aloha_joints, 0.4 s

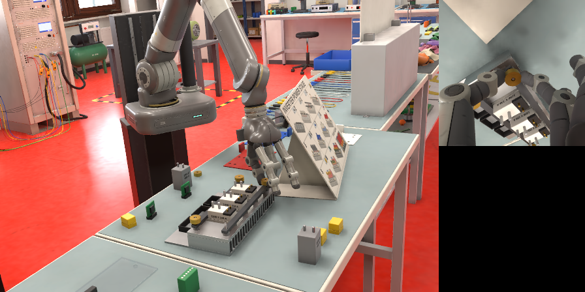R joints -24 29 -13 112 0 35 -8, 592 114 78, 16 1 -99, 98 8 16, 19, tips 0 -21 174, 30 95 176, 0 21 177, -30 95 176. Torso joints 724. Base. Camera 1642 -448 606, -87 36 -34, 41 91 -8
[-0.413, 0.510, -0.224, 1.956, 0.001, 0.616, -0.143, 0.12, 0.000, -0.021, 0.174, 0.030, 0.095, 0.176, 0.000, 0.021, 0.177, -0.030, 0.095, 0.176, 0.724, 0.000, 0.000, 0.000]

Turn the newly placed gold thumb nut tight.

[-0.223, 0.503, -0.042, 1.952, -0.035, 0.620, -0.575, 0.14, 0.000, -0.021, 0.174, 0.030, 0.094, 0.176, 0.000, 0.021, 0.177, -0.030, 0.095, 0.176, 0.724, 0.000, 0.000, 0.000]
